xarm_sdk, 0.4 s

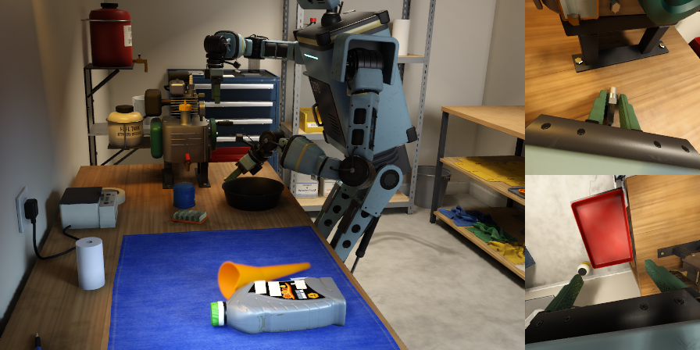R 451 -277 1019, 0 0 -100, 0 100 0, 110. L 437 89 797, 61 -35 -71, -50 -87 0, 23. Base. Camera 684 1890 1353, -19 -94 -29, -98 19 2
right.set_servo_cartesian([450.7, -277.5, 1019.4, 179.9, -0.2, 179.9])
right.set_gripper_position(850)
left.set_servo_cartesian([437.4, 89.3, 796.9, -179.9, -45.0, -29.9])
left.set_gripper_position(174)
base.move(0.0, 0.0, 0.0)

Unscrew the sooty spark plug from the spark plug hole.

right.set_servo_cartesian([450.6, -277.4, 1019.4, 179.9, -0.2, 179.9])
left.set_servo_cartesian([437.8, 89.1, 793.6, -180.1, -45.1, -29.8])
left.set_gripper_position(139)
base.move(0.0, 0.3, 0.0)
